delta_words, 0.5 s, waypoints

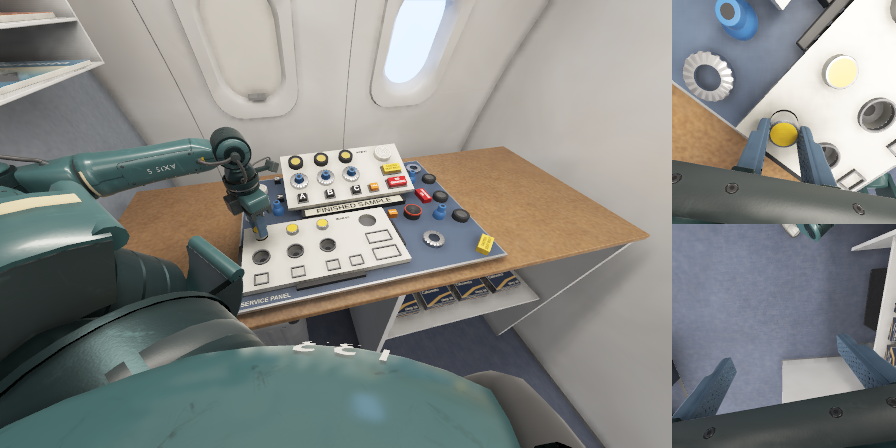R 482 272 -164, 1 100 1, -37 0 93, 110. L -192 401 387, 1 100 -1, 69 -1 -72, 30. Base. Head 36 45. Camera 473, 0 71 71, 100 0 0

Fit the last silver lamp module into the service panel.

R right 0 L down 6 close 30 B500500500
